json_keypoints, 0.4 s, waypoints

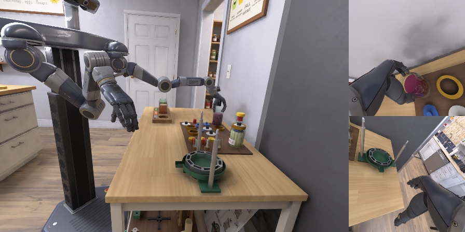R 475 -77 209, 0 0 -100, 100 0 0, 96, tips 15 -12 123, 21 106 124, 4 106 125, -13 107 122, -28 104 102. L 547 727 121, 0 0 -100, -59 -81 0, 57, tips 15 -9 124, 24 -81 125, 6 -81 125, -10 -40 65, -21 -39 58. Base. Camera 927 -436 406, -53 80 -28, 82 56 5
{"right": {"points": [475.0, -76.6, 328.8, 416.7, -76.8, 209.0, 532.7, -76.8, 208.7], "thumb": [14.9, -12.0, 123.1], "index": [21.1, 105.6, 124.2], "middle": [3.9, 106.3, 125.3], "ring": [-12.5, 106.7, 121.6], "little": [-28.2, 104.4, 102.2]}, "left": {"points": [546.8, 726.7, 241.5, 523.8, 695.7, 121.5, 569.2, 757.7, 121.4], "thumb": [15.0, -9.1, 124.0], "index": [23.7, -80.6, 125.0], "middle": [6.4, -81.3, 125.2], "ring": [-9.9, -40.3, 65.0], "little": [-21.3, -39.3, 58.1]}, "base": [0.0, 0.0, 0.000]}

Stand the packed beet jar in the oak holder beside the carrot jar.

{"right": {"points": [475.3, -76.7, 328.8, 416.9, -76.9, 208.9, 532.9, -76.9, 208.6]}, "left": {"points": [546.3, 726.2, 248.5, 528.1, 701.6, 128.6, 563.7, 750.2, 128.4], "thumb": [17.9, -45.8, 116.1], "index": [22.0, -61.4, 122.1], "middle": [6.2, -61.2, 120.1], "ring": [-9.9, -40.3, 60.6], "little": [-20.3, -40.3, 54.9]}, "base": [-0.1, -0.1, 0.000]}
